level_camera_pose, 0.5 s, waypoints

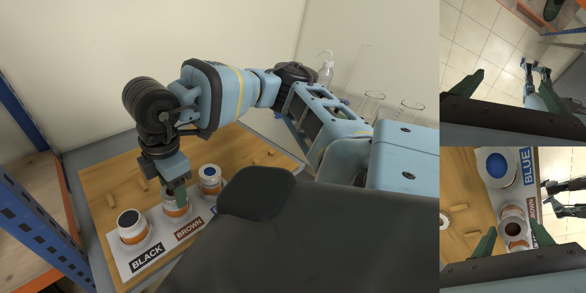R -103 356 279, 1 100 0, 63 -1 -78, 66. L -331 161 -279, 0 100 0, 55 0 83, 110. Base. Head -56 40. Camera 455, 0 64 77, 100 0 0
R474589320501600500563499422066 L417540180500600500555500583110 B500500500 E500500

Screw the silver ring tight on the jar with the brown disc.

R474589320501600500598499520066 E502500
